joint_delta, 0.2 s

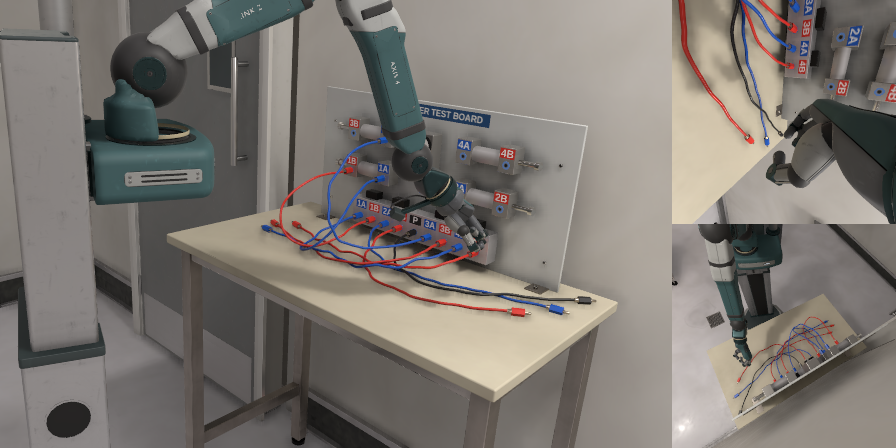R joints 9 54 106 -27 -67, 660 -123 983, 34 -62 -71, 77 62 -17, 14, tips 17 26 106, 17 68 107, 6 43 74. Torso joints 824. Base. Camera -115 -1030 1396, 42 85 -31, 90 -43 5

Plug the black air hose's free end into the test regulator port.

R498572371536533500t500499500i500500500m500500500 B500500500
